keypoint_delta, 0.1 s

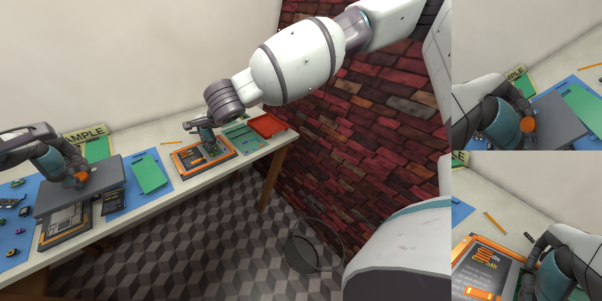R -71 405 443, 0 100 0, -42 0 91, 0, tips 25 43 134, 28 71 136, 9 55 80. L -360 309 224, 1 100 3, 53 2 -85, 27, tips 22 -35 154, 34 -83 155, 9 -83 155. Base. Camera 427, 0 70 71, 100 0 0

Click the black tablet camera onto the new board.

R493494495503500496499500504t499499500i499502500m500500501 L500500500492499513508500487t501490498i499506499m500505499 B500500500
